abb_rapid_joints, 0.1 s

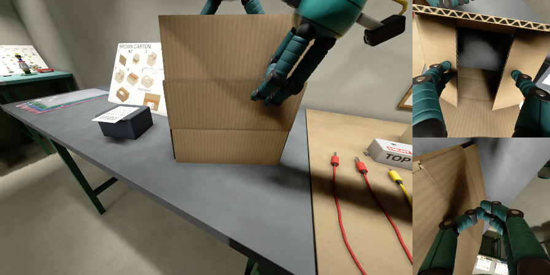R joints 70 49 -45 117 75 -86 -102, 446 -57 184, 22 35 -91, -98 8 -20, 0, tips 0 -3 142, 12 6 146, -12 4 146. L joints 101 23 -58 54 84 -101 -30, 564 0 238, -1 -5 -100, -15 99 -5, 109, tips 0 64 145, 12 -61 147, -12 -63 146. Torso joints 475. Base. Head 7 32. Camera 198 10 250, 84 10 -53, 11 -99 0
T_ROB_R: MoveAbsJ [70.4,48.6,-44.6,116.8,75.0,-86.3,-102.0], vmax, fine, tool0;
T_ROB_R: g_MoveTo 0.0;
T_ROB_R: Set_thumb [0.0,-2.5,141.9];
T_ROB_R: Set_index [11.5,6.3,145.8];
T_ROB_R: Set_middle [-11.5,3.9,146.1];
T_ROB_L: MoveAbsJ [100.8,22.8,-58.0,53.8,84.5,-101.2,-29.8], vmax, fine, tool0;
T_ROB_L: g_MoveTo 109.1;
T_ROB_L: Set_thumb [0.0,64.1,145.0];
T_ROB_L: Set_index [11.5,-61.4,147.4];
T_ROB_L: Set_middle [-11.5,-62.9,146.4];
Set_torso [475.3];
Set_base [0.0,0.0,0.0];
Set_head [6.6,31.9];

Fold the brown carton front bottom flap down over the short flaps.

T_ROB_R: MoveAbsJ [70.2,48.7,-44.4,116.5,75.5,-86.1,-102.3], vmax, fine, tool0;
T_ROB_R: Set_thumb [0.0,-4.2,143.3];
T_ROB_R: Set_index [11.5,5.8,145.2];
T_ROB_R: Set_middle [-11.5,4.8,146.3];
T_ROB_L: MoveAbsJ [103.8,22.4,-54.9,43.1,85.1,-100.3,-26.9], vmax, fine, tool0;
T_ROB_L: g_MoveTo 103.3;
T_ROB_L: Set_thumb [0.0,59.6,145.0];
T_ROB_L: Set_index [11.5,-59.6,147.4];
T_ROB_L: Set_middle [-11.5,-58.9,146.4];
Set_base [0.0,0.2,0.0];
